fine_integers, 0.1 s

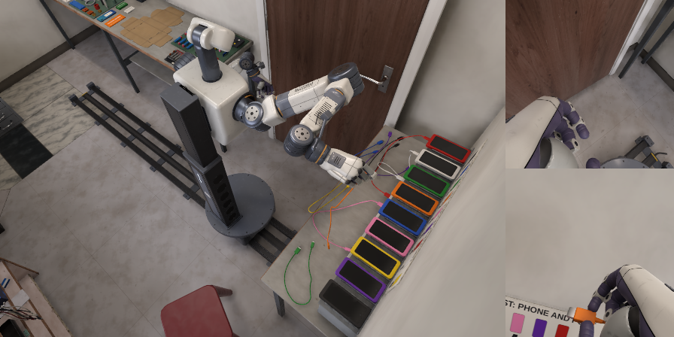R 50 -696 1301, 40 -50 -76, -8 -85 52, 5, tips 19 32 106, 18 59 108, 7 45 63, -10 43 56, -22 42 51. L 364 64 866, -51 -44 -74, -86 21 46, 14, tips 17 -26 106, 17 -67 108, 7 -43 74, -10 -40 66, -21 -39 60. Base. Camera -451 -867 2104, 31 45 -84, 72 -69 -10
4986,-69612,130089,25280,458,5662,495,1867,3246,10628,1813,5947,10784,652,4534,6286,-1000,4316,5615,-2204,4153,5085,36436,6378,86631,16228,-17760,-225,1409,1710,-2620,10623,1717,-6734,10784,655,-4323,7443,-968,-3988,6587,-2135,-3884,5972,0,0,0

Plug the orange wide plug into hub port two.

5086,-69718,129977,25261,465,5655,0,1767,3546,10478,1913,5347,10534,654,4542,6288,-1018,4260,5653,-2140,4173,5153,36497,6327,86651,16233,-17763,-233,1451,1711,-2555,10678,1706,-6721,10785,655,-4327,7456,-974,-3987,6594,-2080,-3882,5905,1,11,-1
